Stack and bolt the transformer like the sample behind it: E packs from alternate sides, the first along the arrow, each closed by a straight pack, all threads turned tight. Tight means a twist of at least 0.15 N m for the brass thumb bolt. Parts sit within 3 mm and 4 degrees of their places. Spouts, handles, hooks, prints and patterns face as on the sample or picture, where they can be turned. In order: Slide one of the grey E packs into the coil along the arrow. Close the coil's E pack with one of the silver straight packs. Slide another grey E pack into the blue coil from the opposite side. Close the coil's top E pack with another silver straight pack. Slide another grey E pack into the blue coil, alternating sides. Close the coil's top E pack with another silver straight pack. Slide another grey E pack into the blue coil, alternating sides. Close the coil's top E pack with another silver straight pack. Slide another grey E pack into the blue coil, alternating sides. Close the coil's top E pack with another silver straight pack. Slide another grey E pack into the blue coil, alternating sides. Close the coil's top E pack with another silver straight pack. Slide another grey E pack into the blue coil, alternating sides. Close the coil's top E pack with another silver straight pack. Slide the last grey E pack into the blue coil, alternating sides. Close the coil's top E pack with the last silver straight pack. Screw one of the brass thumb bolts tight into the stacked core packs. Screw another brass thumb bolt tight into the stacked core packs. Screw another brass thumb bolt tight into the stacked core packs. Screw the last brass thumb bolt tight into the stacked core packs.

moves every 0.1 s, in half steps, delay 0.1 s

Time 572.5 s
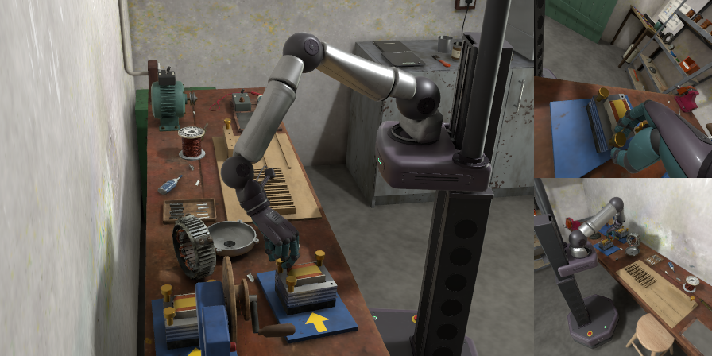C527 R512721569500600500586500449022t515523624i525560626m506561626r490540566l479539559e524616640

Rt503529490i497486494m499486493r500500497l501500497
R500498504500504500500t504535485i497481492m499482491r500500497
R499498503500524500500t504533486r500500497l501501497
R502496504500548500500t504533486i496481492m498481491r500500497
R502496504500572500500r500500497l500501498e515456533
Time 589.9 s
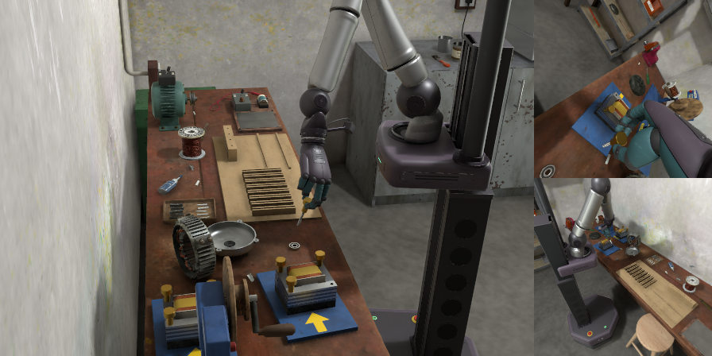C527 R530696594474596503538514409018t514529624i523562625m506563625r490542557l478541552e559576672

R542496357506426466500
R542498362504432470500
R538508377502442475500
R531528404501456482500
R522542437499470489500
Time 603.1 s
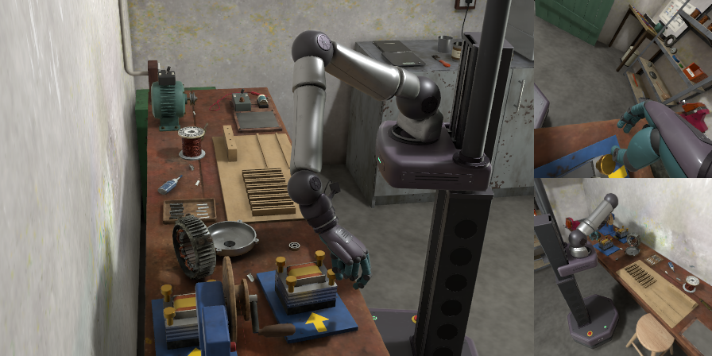C527 R549720551500600500586500449031t516526624i524572625m506571625r490541566l479539559e529612630

R471500518t499495500
R476500529t500492501
R484500536t501491501
R490502540t503499502i500496501m500495500
R492502535t505501502
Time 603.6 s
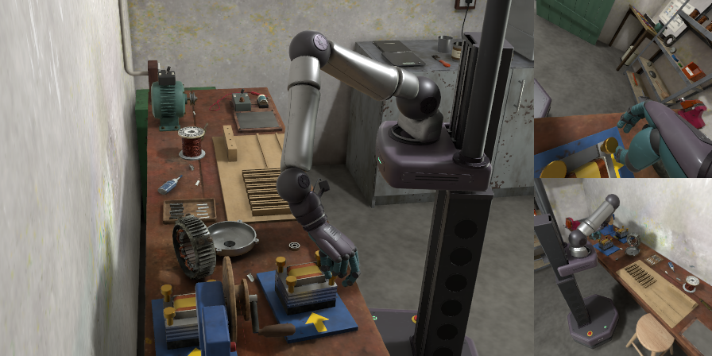C527 R544720554500600499586500450028t509528623i524571625m506571625r490541566l479539559e527612632

R491504528t507500502i500495500m500495500
R494502520t509500502i500493500m500495500
R499502516t510500502i500494500m500495500
Rt510499503i500494500m500495500
Rt510500503i500493500m500495500
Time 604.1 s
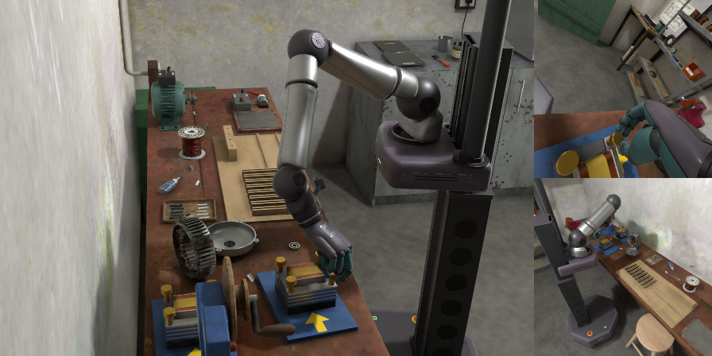C527 R541721557499600499586500450008t505540622i524562626m506562626r490541566l479539559e527612635

Rt510500502i500498499m500495499
Rt510503502m500494500
Rm500495500
R503498501500500500500t511501501i499496500m500500499
Rt511504499i499495499m500499498r500500498l500500499
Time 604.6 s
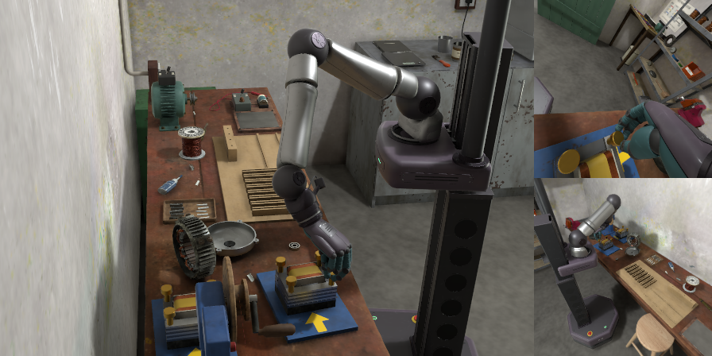C527 R541720557499600499586500449004t504541624i524563626m506557626r490541566l479539559e527612635

Rr500500497l500500497
Rt509505499i499494498m500498500
Rr500500497l500500498
R503498501500500500500
Rl500501498
hold
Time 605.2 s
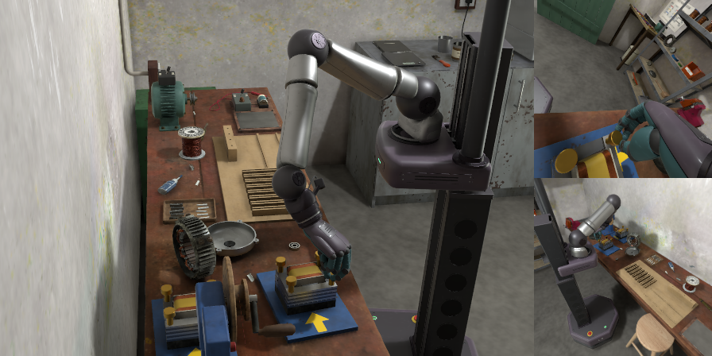C527 R541720556499600499586500449003t506540623i524562626m506555625r490541562l479539556e527612635

hold
hold
R503498501
hold
hold
hold
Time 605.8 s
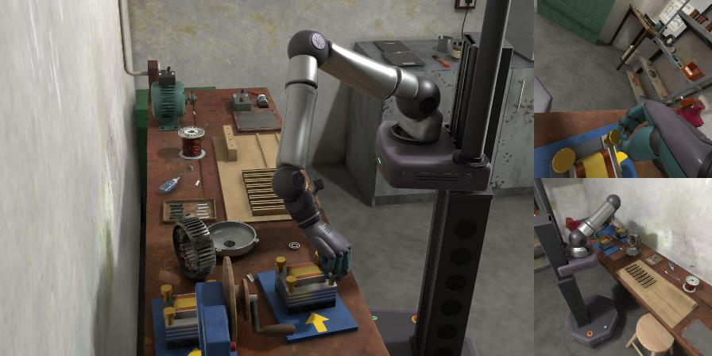C527 R541720555499600499586500449003t509540624i524561626m506555625r490541561l479540555e527613634

hold
Rr499501499
Rt506500500i499498499m500504500r499500501l500499501
Rt506491501i500504500m500510501r500500502l500500502
Rt506485501i500508500m500514501r500498503l500500502
Rt506484501i500508500r500499503l500500502
Rt505488500m500506500r500500502
Rt502495500r500500502l500500502
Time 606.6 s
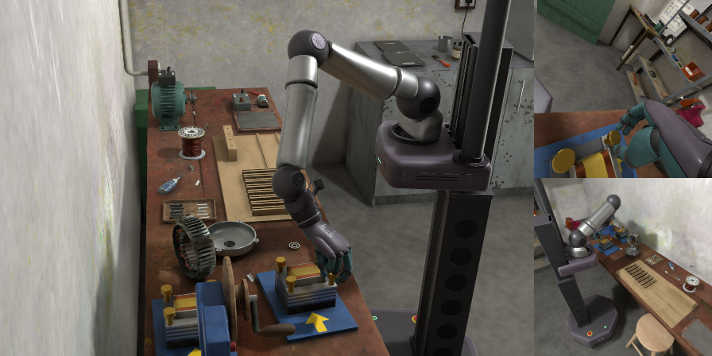C527 R541720555499600499586500449026t514527625i524568626m506568626r490539564l478540557e527613634

Rt500499500r500501502
Rt499501500l501500501
Rt499502500
Rl501499501
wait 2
R507504521502500499500
R510510537505500497500
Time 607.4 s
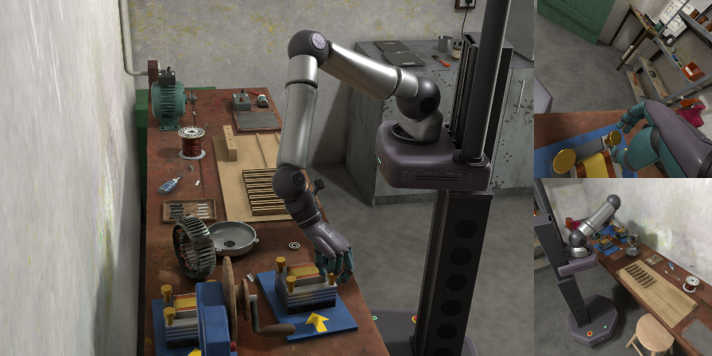C527 R541720556499600499586500449031t515524625i524570626m506570626r490540567l479539560e527613634

R510508535
hold
Rt503499500
Rt503498500
R504504505t502504500i500494500m500495500
R504504505499500498500
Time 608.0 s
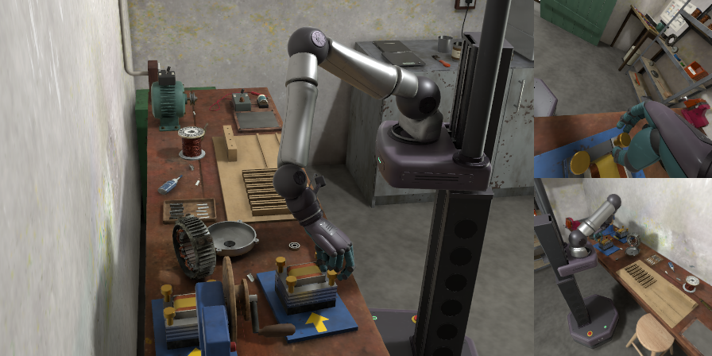C527 R542721560500600501586501449030t513525624i524570626m506570626r490540567l479539560e527612636

Ri500494500m500494500
Rt502504500i500493499m500500499
Rt502505500i500494500
Ri500494500
Rt502506500i500495500
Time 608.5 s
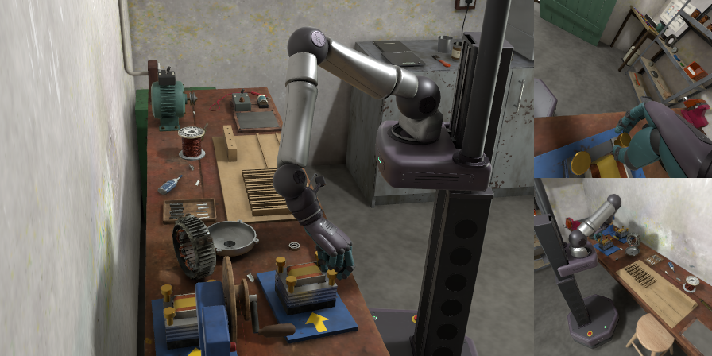C527 R542721560500600501586500449021t514528625i524559626m506568625r490540567l479539560e527612637

Rt501506500i500494500
Rt501506500i500494500
Rt501507500
Rt501506499
Rt501507497i499496498m500497499r500500499l500500499
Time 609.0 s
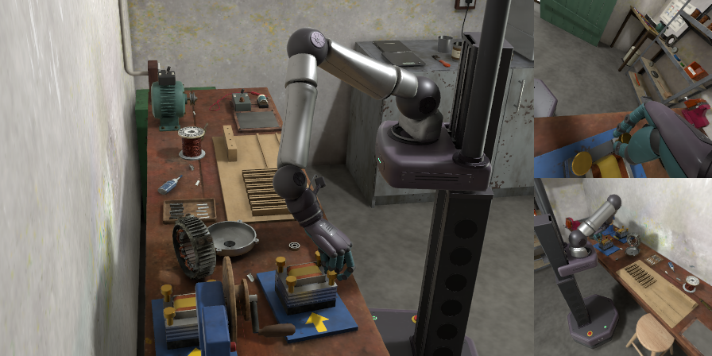C527 R542722560501600501586500449011t515534625i524551626m506568625r490540567l479539560e526612637

Rt502516494i498492497m500492498r500500497l500500497
Rt502521491i497491495m500489496
Rt502522491i498492496m500489496r500500497l501500497
Rt503525489i498492496m499487495r500500497l501501497
Rt503527487i497491495m499485494r500500497
Rt504530485i496490495m499484493r500500497l500500498
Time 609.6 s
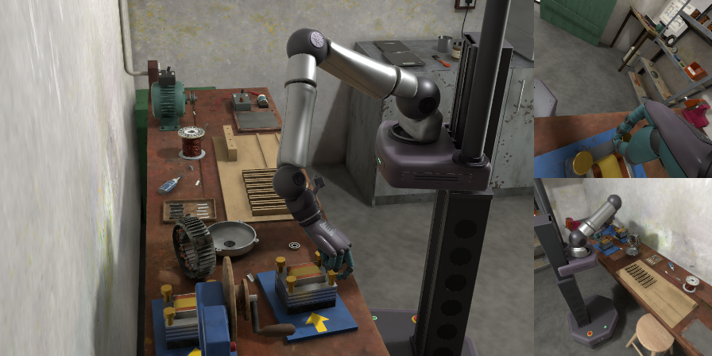C527 R542722561501600501586500449004t515538623i523545623m506567625r490540562l479539556e526612637

Rt504533483i496488494m499482492r500500497l500500498
Ri497487493l500500498
Rt505534483i497486493m500481492r500501497l500501498
Rt505534482
Rt502518493i498493497m500490497r500500499
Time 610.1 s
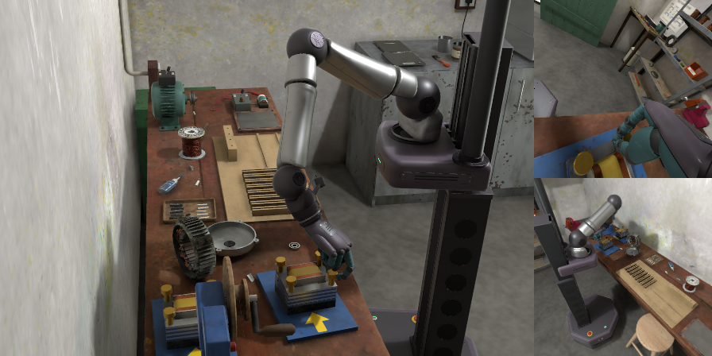C527 R542722561501600501586500449002t515538623i522544623m505566625r490540558l479540552e526612637

R502496499t499500500i499500500m499500500r500499501l500499501
Rt500498500i500502500m499502500
R502494499499500503500t500497500i501506501m499504500r500500501
R500494496t500490500i501515501m499511500r500500502l500500502
R499494494t499487499i501523502m500510500r500500503l501500503
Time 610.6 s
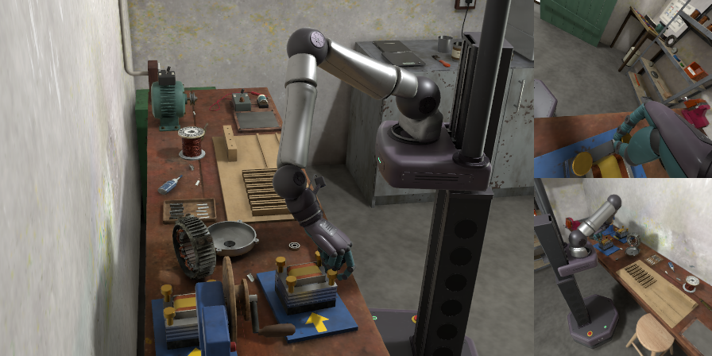C527 R542722561501600501586500449009t515535624i522547624m505569625r490540558l478540553e526612637

R498496490498500501500t500489500i501519501m501504500r500499503l501499503
R499498489t500496500m501496500r500500502l501498503
Ri500503500m501492500r500500502
R501498497r500500502l500500502
R500498500r500500502
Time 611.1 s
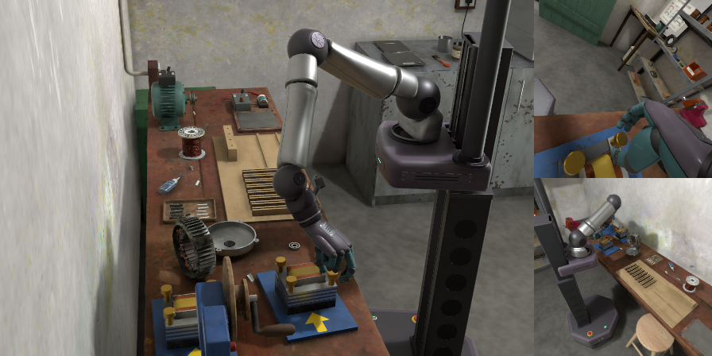C527 R542721558500600500586500449034t515523624i524570625m506573625r491540562l479538557e527612636

Rr500500502
Rl500501501
Rr499501501
Rt500504500i500495500m500496500r499501501l500500501
Rl500500501
Ri500495500m500495500r500500501
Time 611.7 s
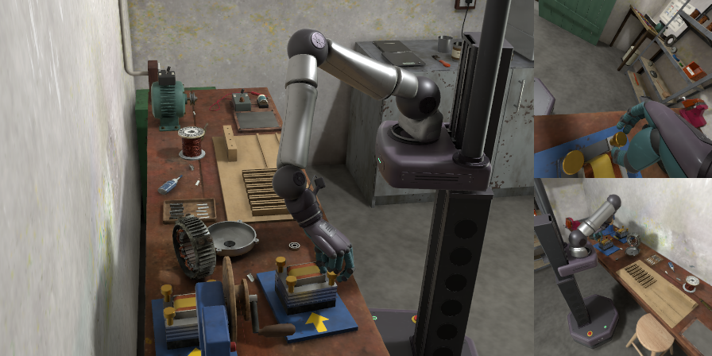C527 R542721558500600500586500449028t515525624i523568626m506568625r490540566l479539559e527612636

Rt500503500i500495500m500495500
Rt500503500i500495500m500495500
Rt500503500i500494500m500495500
Rt500499500i500496500m500501500
Rt501513496i499493497m500494497r500500499l500500499
Rt503528490i498487495m499487494r500500497l501500497
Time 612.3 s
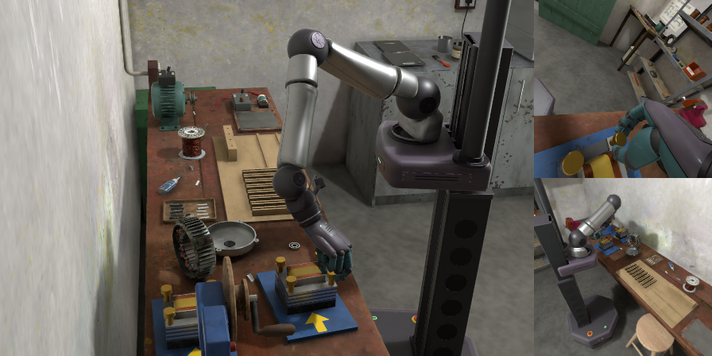C527 R542721558500600500586500449019t515527624i524561626m506563626r490540566l479539560e527612636

Rt503529489i498486494m499486493
Rt503525491i498488495m499488495r500500497l501501497
Rt503525491i497487495m500487494r500500497l501500497
Rl500500498
Rr500500497l500500498
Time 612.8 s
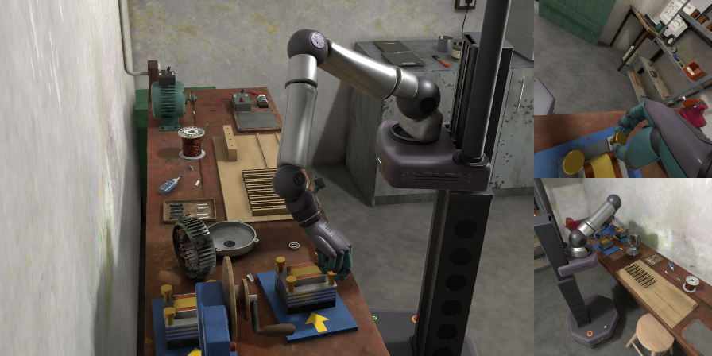C527 R542721558500600500586500449015t515530624i524560625m506561625r490540561l479539555e527612636

hold
Rr500501497l500501498
R501498502500510500500
R501498502500526500500
R501498502500542500500r500501498l500501498
R503498501500556500500t503527490i497486495m499486494
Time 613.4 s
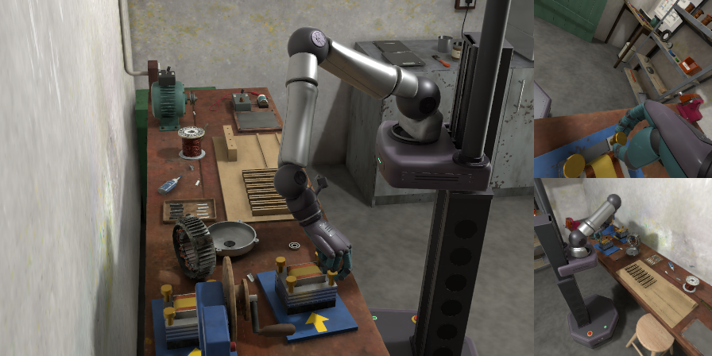C527 R542721558500600500581500442015t514530624i524560625m507562625r490541558l478540552e527611636

R500498500498564501500t505531487i497484494m498484493r500501499l500501499
R500498500498568501500t507534484i497484493m498482491r500502499
R500498500498570501500t510536483i497484493m498480490
R500498500500570500500
R498498501500562500500t512535483
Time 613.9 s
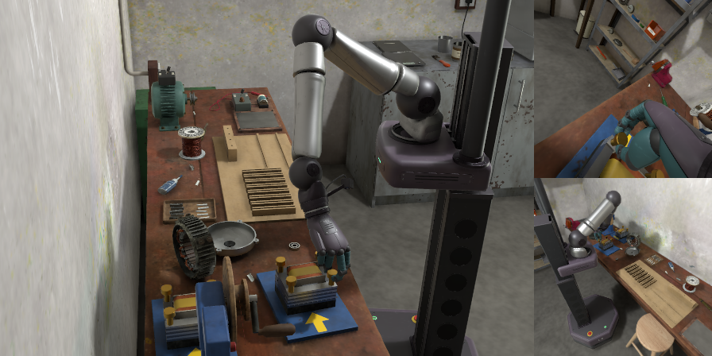C527 R542721558500600500544500410014t509531623i524558625m507562625r490543556l478542551e529605641

R498498501501546502500
R498498501499534503500t514535483r499500500
R498498501499526503500
R496498502500524500500
R501498502500496500500t516535483i497484493
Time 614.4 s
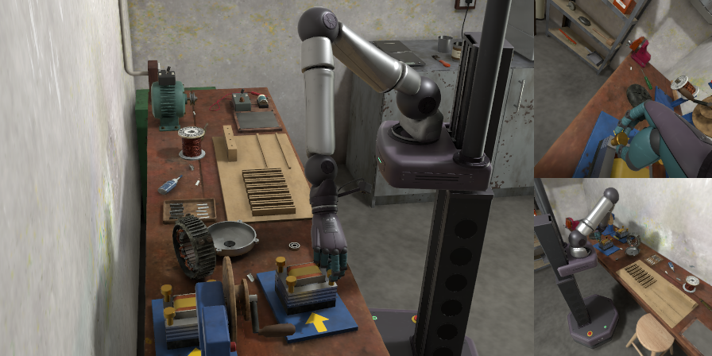C527 R542721558500600500515500401014t509532623i524557625m507563625r490543556l478542551e532601640

hold
hold
hold
Rt515535483
R503498503500504500500
R503498503500512500500
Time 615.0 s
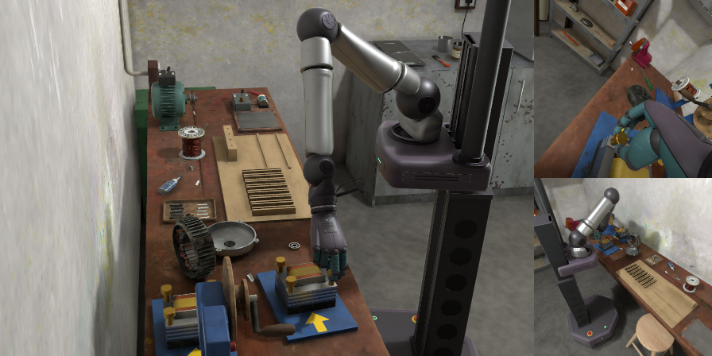C527 R542721558500600500518500402013t511532623i526557625m507562625r490543556l478542551e532601641

R503498503500524500500t516536482i495483492m498479489
R503498503500530500500
R505498502500532500500t517535483i494482492m502482491
R507498501500524500500t517535483i492481491m505488494
R507498501500518500500i492480490m504486493
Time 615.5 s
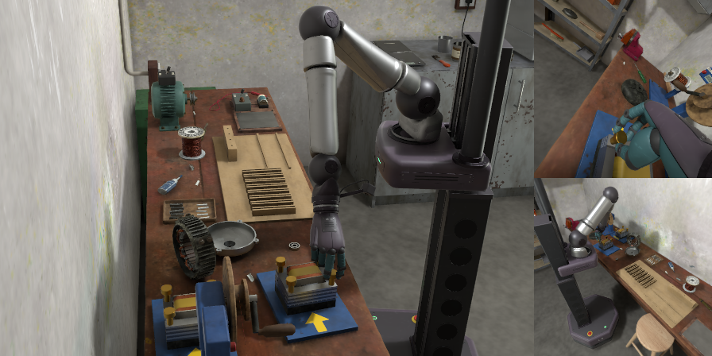C527 R541721558500600500503500400010t511533623i528558625m501558624r490543556l478542551e534599640

R507498501500514500500
R508498503502512499500
R512498501502512499500t516534482m499484491
R512498501502512499500
R512498501500518500500
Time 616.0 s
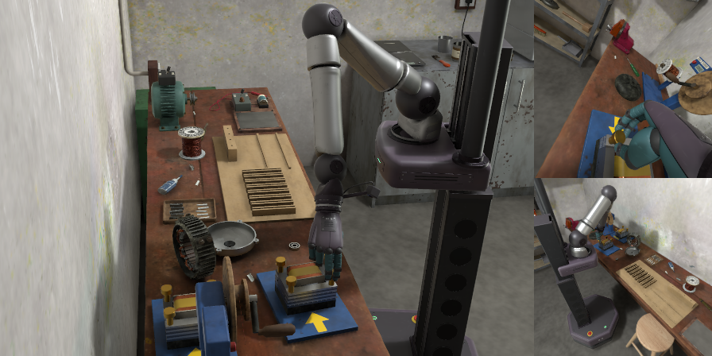C527 R541721558500600500491500400013t512533623i525562626m506559625r490543556l478542551e536597637

R510498502500526500500
R510498502500532500500t517535482i495475489
R510498502500532500500
R510498502500524500500
R510498502499518498500
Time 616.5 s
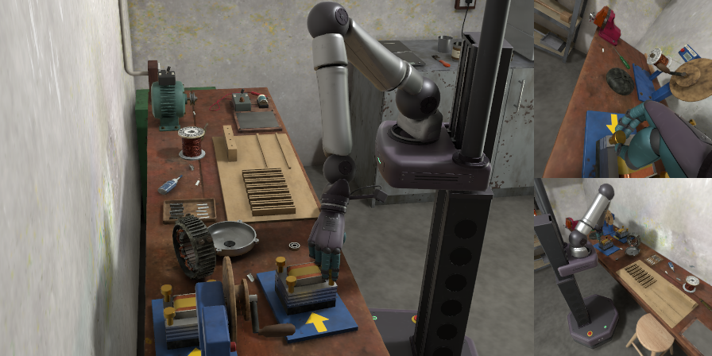C527 R541721558499600500473500404013t512533623i524562626m505559624r490543556l478542551e538595634

R501498502500498500500
hold
hold
hold
hold
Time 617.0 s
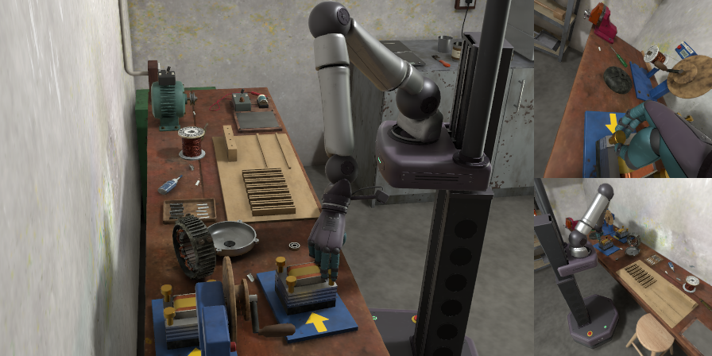C527 R541721558499600500471499404013t512533623i524562626m505559624r490543556l478542551e539595634

Rt514529488i496479492m500487494
Rt506511497i498492498m500495498
Rt500499500i500501500m500501500
Rt500497500i500503500m500503500
Rt501496500i500505500m500505500
Rt503489500i500511499m501513500r500499502l500500502
Ri499510499r500498506l500499504
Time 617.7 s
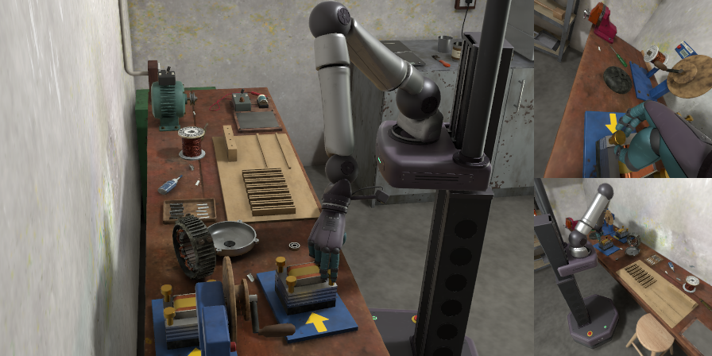C527 R541721558499600500470500404022t512528623i524566626m505564625r490543556l478542551e539595633

Rt502494501i500505500m501507501r500499504l501497504
Rl501498505
Ri500499500r501498504l500500503
Rt501501500l500501503
Rl501500502
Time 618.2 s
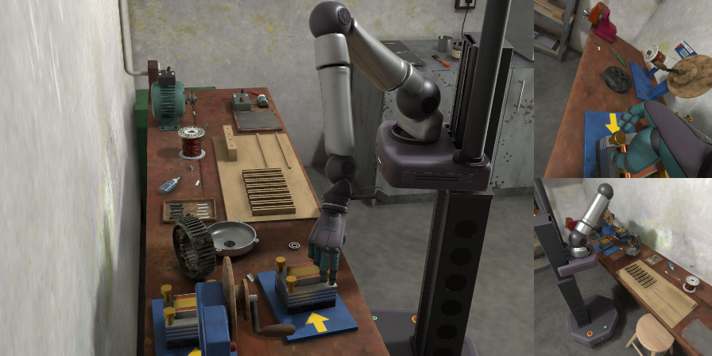C527 R541721558499600500470500405038t514520624i524573626m506573626r490540563l478540557e539595633

Rr500501502l501499502
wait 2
R503484503t500499500i500501500m500501500
R505466502t500494500i500506500m500506500
R512438503t500482500i500517500m500517500
R522420505
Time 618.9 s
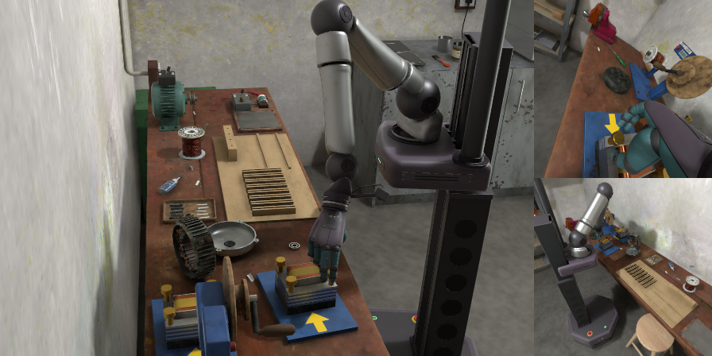C527 R541719558499600500470500405041t515519624i524575625m506575626r491540566l479539560e541593634

R539410508
R556414512
R568422513i500501500
R570434514
R558450511
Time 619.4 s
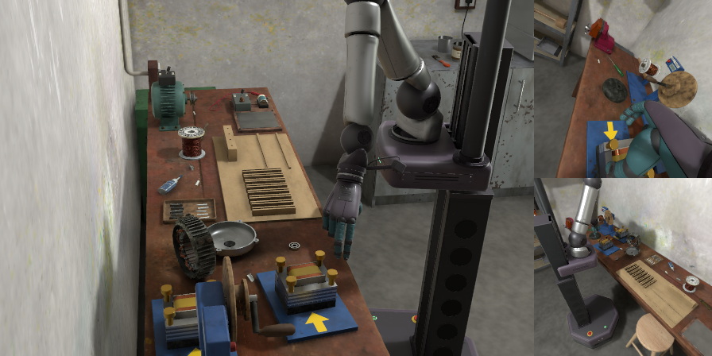C527 R550701560499600500470499405073t515503624i524590625m506590626r491540566l479539560e561576637

R542466509
R522482505
hold
hold
R501498502
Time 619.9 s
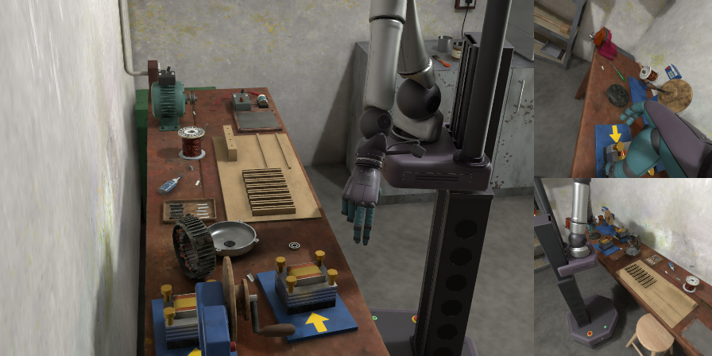C527 R558693561499600500470499405073t515502624i524591625m506590626r491540566l479539560e573570639

hold
hold
hold
hold
hold
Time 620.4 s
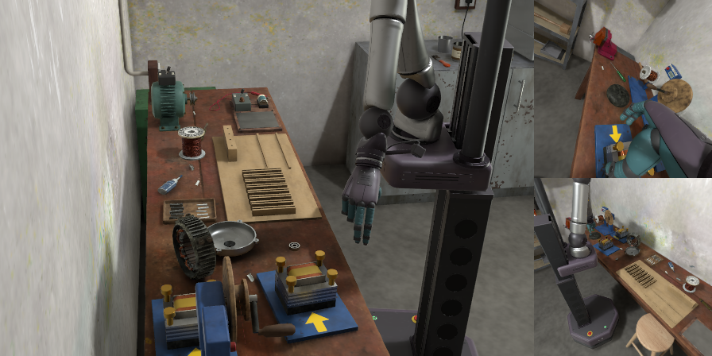C527 R558693561499600500470500405073t515502624i524591625m506590626r491540566l479539560e574570639

hold
hold
hold
hold
hold
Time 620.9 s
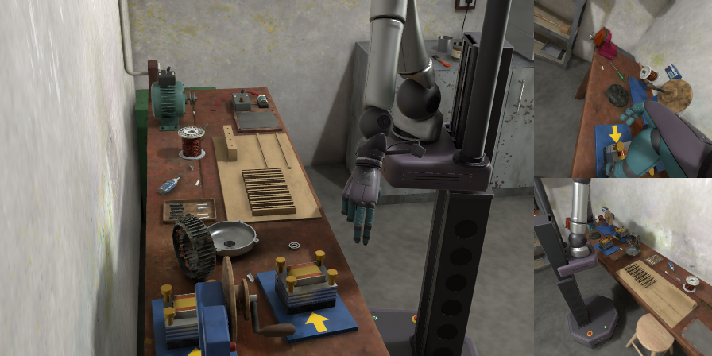C527 R558693561499600500470500405073t515502624i524591625m506590626r491540566l479539560e574570639

done
